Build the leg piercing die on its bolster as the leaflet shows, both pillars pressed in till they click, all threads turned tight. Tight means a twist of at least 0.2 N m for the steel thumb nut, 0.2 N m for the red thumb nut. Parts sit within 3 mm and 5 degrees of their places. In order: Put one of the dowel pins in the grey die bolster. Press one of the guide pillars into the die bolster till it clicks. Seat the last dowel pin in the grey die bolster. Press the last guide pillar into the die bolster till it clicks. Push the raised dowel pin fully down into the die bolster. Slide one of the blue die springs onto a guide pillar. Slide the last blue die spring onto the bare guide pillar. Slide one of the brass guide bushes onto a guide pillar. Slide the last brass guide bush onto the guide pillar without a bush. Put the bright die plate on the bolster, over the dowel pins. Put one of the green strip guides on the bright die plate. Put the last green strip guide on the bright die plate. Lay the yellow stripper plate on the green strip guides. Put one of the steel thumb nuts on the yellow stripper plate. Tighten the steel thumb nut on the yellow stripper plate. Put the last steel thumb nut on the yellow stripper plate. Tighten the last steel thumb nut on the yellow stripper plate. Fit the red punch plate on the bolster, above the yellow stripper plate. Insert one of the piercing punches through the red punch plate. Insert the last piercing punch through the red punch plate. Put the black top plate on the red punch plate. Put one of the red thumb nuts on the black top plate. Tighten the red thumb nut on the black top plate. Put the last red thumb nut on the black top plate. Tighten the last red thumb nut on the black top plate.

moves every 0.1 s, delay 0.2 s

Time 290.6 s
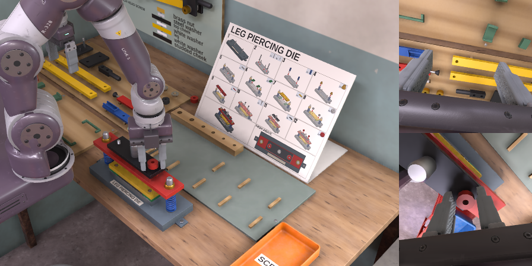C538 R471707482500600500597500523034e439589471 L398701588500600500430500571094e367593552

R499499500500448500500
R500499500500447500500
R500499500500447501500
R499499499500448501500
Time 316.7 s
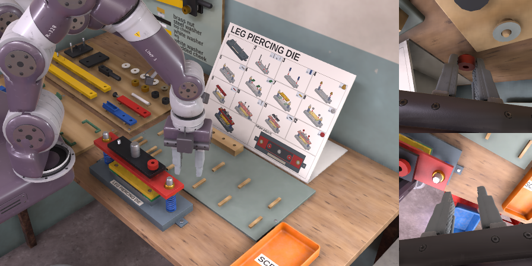C538 R493696465500600500598500483036e445588463 L496733595552586503493500600025e414647565

L481473470499504510500
L477477462499505511500
L474480459500505512500
L473482457500505512500
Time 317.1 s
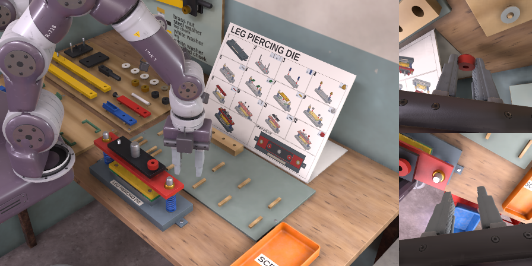C538 R492696465500600500598500483036e445588463 L491721587544590502497500600025e412633560

L474484456500505512500
L475485456499505508500
L475486456499505503500
L475487455499505501500
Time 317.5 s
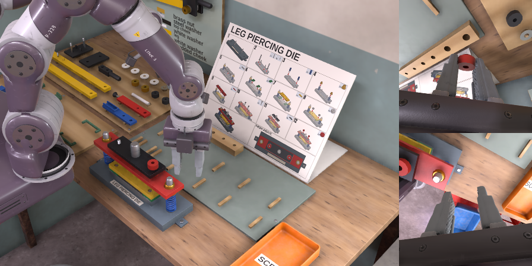C538 R492696465500600500598500483036e445588463 L481713569528596500505499600025e409619550

L475487455499505501500
L475488455500506501500
L476489455499505499500
L477490455498505495500
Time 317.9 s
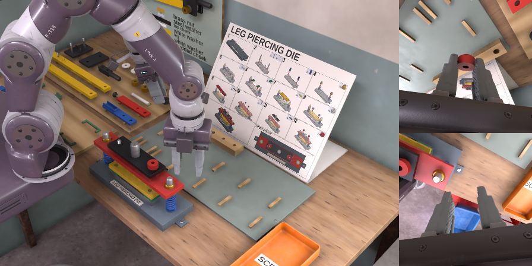C538 R492696465500600500598500483036e445588463 L470707550526597497512500599025e401608540

L477490455498505492500
L477491454497506490500
L478492453497506489500
L479494455497505490500
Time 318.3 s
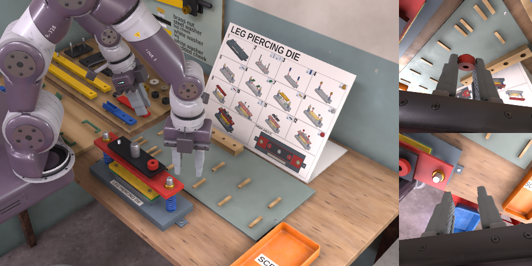C538 R492696465500600500598500483036e445588463 L460703530532594494519499598025e391600531

L480496459497504491500
L485500469497504492500
L490503479497503495500
L494502489
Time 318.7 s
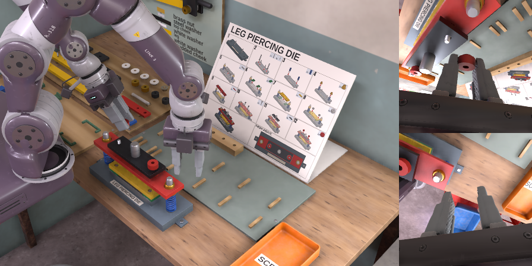C538 R492696465500600500598500483036e445588463 L451700511546588488526499597025e379597524

L498501497500501499500
L500500500
hold
L499500500
